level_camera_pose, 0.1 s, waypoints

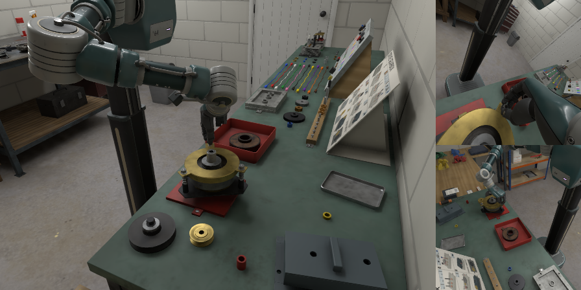R -32 404 728, -1 100 6, -17 -6 98, 5, tips 15 36 125, 24 56 125, 6 55 125, -10 43 55, -22 42 51. Base. Camera 534, -1 51 86, 100 2 0
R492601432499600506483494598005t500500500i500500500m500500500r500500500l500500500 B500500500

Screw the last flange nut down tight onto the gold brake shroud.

R492602432499600505484495599000t501509497i499495498m501496498
